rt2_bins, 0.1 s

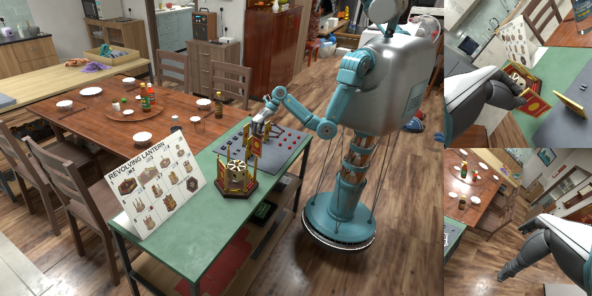R 460 -109 691, 0 0 -100, 100 0 0, 96, tips 15 -12 123, 21 106 124, 4 106 125. L 288 551 207, 0 5 -100, 2 -100 -5, 0, tips 16 -40 125, 21 -55 126, 4 -55 125. Base. Camera -550 1433 927, 65 -51 -55, -62 -79 0

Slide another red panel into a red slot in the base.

0 128 128 128 128 128 128 0 128 128 128 128 128 128 128 128 128 128 136 129 128 129 142 255 128 128 128 128 128 128 128 128 128 128 128 128
